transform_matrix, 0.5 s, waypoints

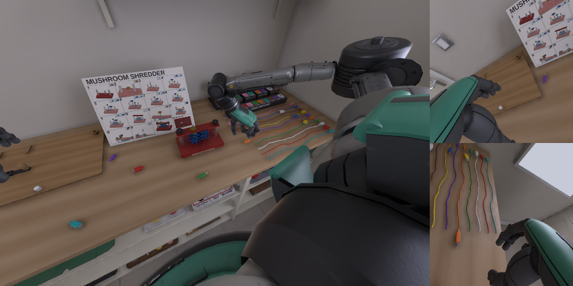R 341 -399 134, 0 1 -100, -68 -74 -1, 42, tips 15 18 124, 23 75 125, 6 75 126, -10 40 66, -21 39 59. L 485 184 281, 0 1 -100, -100 0 0, 96, tips 15 12 123, 21 -106 124, 4 -106 125, -13 -107 122, -28 -104 102. Base. Head -37 46. Camera 77 -54 529, 53 -42 -74, -60 -80 2
right matrix: 0.735 -0.678 -0.001 0.341 -0.678 -0.735 0.008 -0.399 -0.006 -0.006 -1.000 0.134; gripper: 0.042; thumb: 0.015 0.018 0.124; index: 0.023 0.075 0.125; middle: 0.006 0.075 0.126; ring: -0.010 0.040 0.066; little: -0.021 0.039 0.059
left matrix: 0.000 -1.000 0.001 0.485 -1.000 0.000 0.005 0.184 -0.005 -0.001 -1.000 0.281; gripper: 0.096; thumb: 0.015 0.012 0.123; index: 0.021 -0.106 0.124; middle: 0.004 -0.106 0.125; ring: -0.013 -0.107 0.122; little: -0.028 -0.104 0.102
base: 0.000 0.000 0.000
head: -0.647 0.802

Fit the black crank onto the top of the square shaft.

right matrix: 0.735 -0.678 -0.002 0.342 -0.678 -0.735 0.003 -0.395 -0.004 -0.001 -1.000 0.136; thumb: 0.014 0.018 0.124; index: 0.024 0.075 0.125
left matrix: 0.000 -1.000 0.000 0.486 -1.000 0.000 0.000 0.189 0.000 0.000 -1.000 0.279
base: 0.004 0.065 0.206
head: -0.649 0.800
